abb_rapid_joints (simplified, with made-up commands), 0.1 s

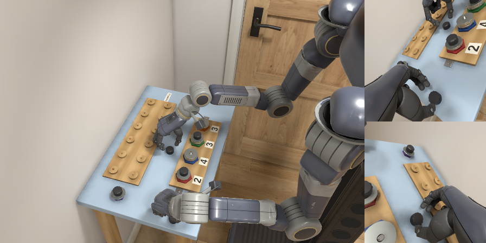R joints -8 24 -20 81 11 -66 -4, 529 5 44, 0 0 -100, 85 53 0, 36, tips 15 21 125, 23 72 126, 6 72 125, -10 40 66, -21 39 59. L joints 52 7 -28 101 33 -84 -52, 433 264 44, 0 0 -100, -85 53 0, 36, tips 15 -21 124, 24 -72 125, 6 -73 125, -10 -40 66, -21 -39 59. Torso joints 646. Base. Camera 257 710 935, 21 -67 -72, -95 -30 0
T_ROB_R: MoveAbsJ [-7.7,23.9,-19.5,80.5,10.7,-66.1,-4.5], v10, fine, tool0;
T_ROB_R: g_MoveTo 35.9;
T_ROB_R: Set_thumb [15.2,21.1,124.7];
T_ROB_R: Set_index [23.5,72.3,125.6];
T_ROB_R: Set_middle [6.1,71.9,125.3];
T_ROB_R: Set_ring [-9.8,40.1,66.3];
T_ROB_R: Set_little [-21.1,39.3,59.2];
T_ROB_L: MoveAbsJ [52.1,6.6,-28.5,100.8,33.2,-84.2,-52.2], v10, fine, tool0;
T_ROB_L: g_MoveTo 36.2;
T_ROB_L: Set_thumb [15.2,-21.3,123.9];
T_ROB_L: Set_index [23.5,-72.2,125.1];
T_ROB_L: Set_middle [6.1,-72.8,124.9];
T_ROB_L: Set_ring [-9.6,-40.3,66.1];
T_ROB_L: Set_little [-21.0,-39.2,59.3];
Set_torso [646.5];
Set_base [0.0,0.0,0.0];

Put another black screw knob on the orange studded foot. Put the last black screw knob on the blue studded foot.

T_ROB_R: MoveAbsJ [-7.7,23.7,-19.6,79.8,10.7,-65.3,-4.6], v30, fine, tool0;
T_ROB_R: Set_thumb [15.0,21.2,124.7];
T_ROB_R: Set_index [23.4,72.2,125.6];
T_ROB_R: Set_middle [6.2,71.3,125.4];
T_ROB_R: Set_ring [-9.8,40.0,66.5];
T_ROB_R: Set_little [-21.7,39.0,59.3];
T_ROB_L: MoveAbsJ [52.2,6.1,-28.4,100.3,33.0,-83.5,-52.8], v20, fine, tool0;
T_ROB_L: Set_thumb [15.7,-20.7,123.9];
T_ROB_L: Set_index [23.3,-71.6,125.1];
T_ROB_L: Set_middle [5.6,-72.6,124.6];
T_ROB_L: Set_ring [-9.6,-40.4,65.5];
T_ROB_L: Set_little [-20.8,-39.1,59.3];
Set_base [0.1,0.0,0.0];
